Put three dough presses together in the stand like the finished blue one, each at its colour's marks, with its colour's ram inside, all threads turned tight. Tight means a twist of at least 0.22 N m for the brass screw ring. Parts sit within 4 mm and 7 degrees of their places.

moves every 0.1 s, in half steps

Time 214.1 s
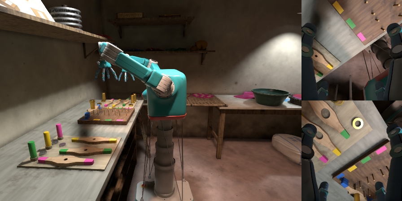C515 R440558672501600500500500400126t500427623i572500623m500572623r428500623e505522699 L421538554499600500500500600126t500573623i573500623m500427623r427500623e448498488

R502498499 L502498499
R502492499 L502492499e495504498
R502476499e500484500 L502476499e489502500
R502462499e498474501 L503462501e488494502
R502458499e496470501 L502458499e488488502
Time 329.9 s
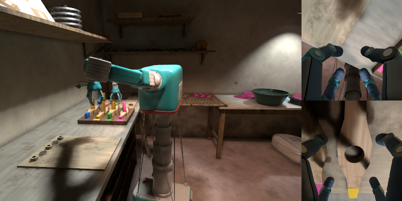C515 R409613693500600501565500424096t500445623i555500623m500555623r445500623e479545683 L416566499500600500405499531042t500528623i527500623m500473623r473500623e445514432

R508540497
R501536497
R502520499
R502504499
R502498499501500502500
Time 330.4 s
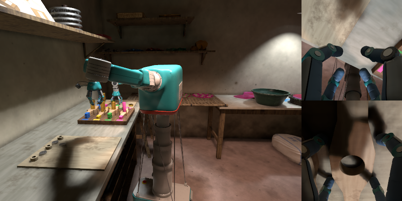C515 R409621693500600500565500424096t500445623i555500623m500555623r445500623e478549681 L416566499500600500405499531042t500528623i527500623m500473623r473500623e445514432

hold
hold
Rt500506500i496500500m500496500r504500500
Rt500513500i488500500m500488500r512500500
Rm500488500r512500500
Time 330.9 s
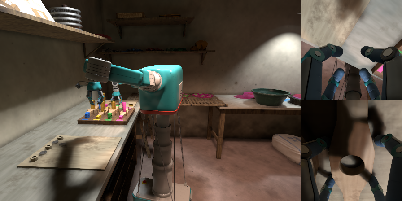C515 R410621693500600500565500424081t500453623i550500623m500548623r452500623e479549682 L416566499500600500405499531042t500528623i527500623m500473623r473500623e445514432

R500498500t500499500i496500500m500497500r503500500
R500498500t500505500i487500499m500488499r511500499
Rt500516498i473500496m500474495r525500495
Rt500523496i465500492m500466491r534500491
Rt500522495
R502494499r532500491
R502474499t500520495i468500492r531500491
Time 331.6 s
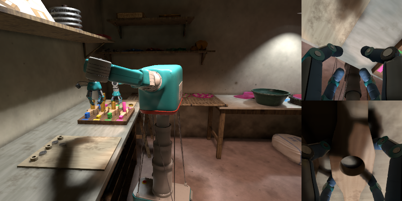C515 R410621693500600500565500424075t500456623i546500623m500544623r456500623e479549682 L416566499500600500405499531042t500528623i527500623m500473623r473500623e445514432

R501448497t500520496m500469492r530500492
R500422489t500519496i469500493m500470492
R500408475
R497410456
R495422436
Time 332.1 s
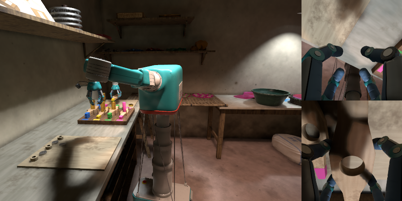C515 R409602687499600500565500424075t500455623i546500623m500544623r456500623e481539685 L416566499500600500405499531042t500528623i527500623m500473623r473500623e445514432

R493440420
R494454409i470500493r529500492
R492466403
R491472401
R491476401
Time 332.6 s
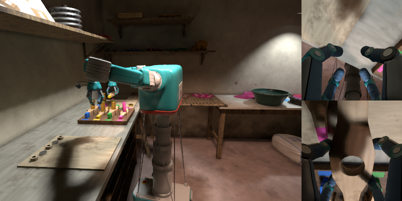C515 R406590663499600500565500424075t500455623i546500623m500544623r456500623e476534682 L416566499500600500405500531042t500528623i527500623m500473623r473500623e445514432

R491474401
R493474401
R493474401
R492474403
R491474401
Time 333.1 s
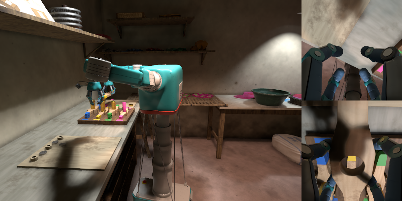C515 R403584635499600500565500424075t500455623i546500623m500544623r456500623e467531671 L416566499500600500405499531042t500528623i527500623m500473623r473500623e445514432

R491474401500502500500
R491474401
R493474401
R493476401
R492490405m499471493r529500493
